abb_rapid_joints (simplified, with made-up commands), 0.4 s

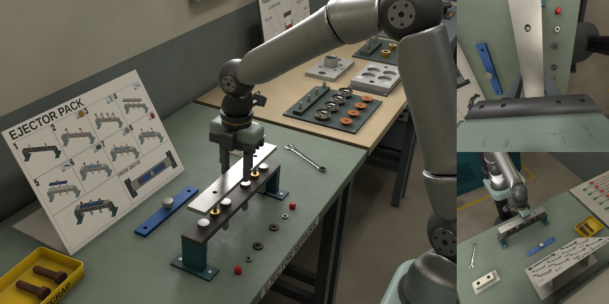R joints 21 21 20 106 -9 54 92, 516 -43 152, -1 0 -100, -100 0 1, 44. Torso joints 516. Camera 10 841 795, 44 -74 -50, -86 -52 1
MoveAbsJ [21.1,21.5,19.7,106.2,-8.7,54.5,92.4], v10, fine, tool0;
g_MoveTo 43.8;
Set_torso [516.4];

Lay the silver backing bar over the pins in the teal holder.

MoveAbsJ [20.2,24.0,19.0,105.8,-9.4,54.0,93.1], v60, fine, tool0;
g_MoveTo 33.8;
